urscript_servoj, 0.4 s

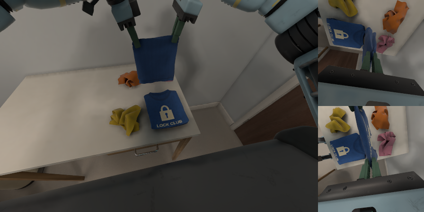R joints 131 28 -77 68 -80 97 -46, 620 -160 1103, 10 24 -97, 99 -2 10, 8. L joints 139 3 -93 52 113 -87 -40, 618 -17 1099, 9 -24 -97, 100 2 9, 7. Torso joints 387. Base. Head -11 54. Camera 193 -14 1280, 57 -12 -81, -20 -98 0
servoj([2.2815, 0.4835, -1.3456, 1.1918, -1.4020, 1.7014, -0.7995]) # right
rq_move(237) # right
servoj([2.4217, 0.0592, -1.6282, 0.9005, 1.9640, -1.5153, -0.7000]) # left
rq_move(238) # left
set_torso([0.387])
set_base([0.000, 0.000, 0.0000])
set_head([-0.2002, 0.9479])

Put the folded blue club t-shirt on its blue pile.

servoj([2.2640, 0.4858, -1.3505, 1.1902, -1.4130, 1.6866, -0.8114]) # right
rq_move(242) # right
servoj([2.4021, 0.0517, -1.6305, 0.8903, 1.9506, -1.5032, -0.7053]) # left
rq_move(242) # left
set_base([0.000, 0.000, -0.0001])
